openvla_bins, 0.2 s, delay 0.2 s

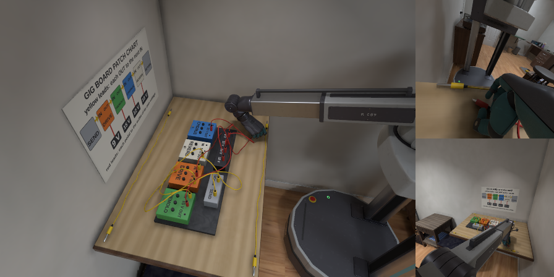R 258 -27 1250, 22 49 85, 75 47 -47, 8, tips 18 28 104, 18 67 105, 7 36 86, -9 31 78, -18 32 70. Base. Camera 902, -1 -69 -72

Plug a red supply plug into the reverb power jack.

128 130 130 128 128 128 23 128 128 128 128 128 128 128 128 128 128 128 128 128 128 128 128 128 128
